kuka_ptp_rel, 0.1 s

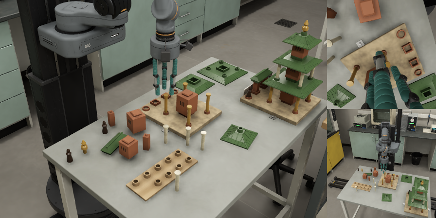R joints -27 19 25 145 -11 11 89, 429 98 138, 1 -2 -100, -97 -25 -1, 42. Torso joints 832. Camera 1225 -765 856, -56 60 -57, 73 68 0

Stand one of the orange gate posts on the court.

PTP_REL {A1 3.40, A2 0.31, A3 0.02, A4 -2.15, A5 0.53, A6 2.91, A7 -3.11}
GRIP(41.6)
